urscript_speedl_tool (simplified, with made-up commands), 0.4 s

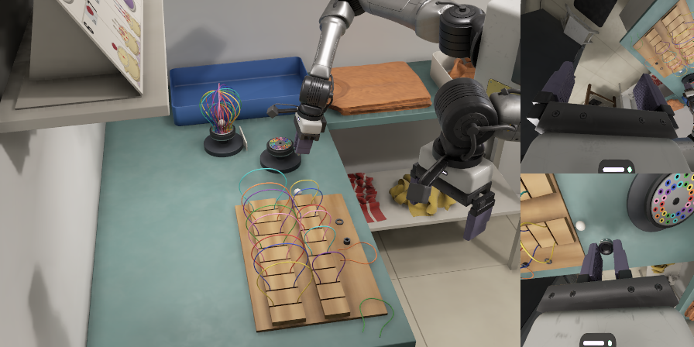R 80 1034 1493, -20 98 -3, -14 0 99, 20. L 259 648 756, 0 100 0, -60 0 80, 94. Base. Camera 1976, -2 60 80, 100 3 0

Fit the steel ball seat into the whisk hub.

right: speedl(in_tool([0.059, 0.204, 0.041, 0.00, 0.00, 0.00]), a=5)
right: rq_move(239)
left: speedl(in_tool([0.000, 0.000, 0.000, 0.00, 0.00, 0.00]), a=5)
left: rq_move(0)
set_base([0.000, 0.000, 0.000])
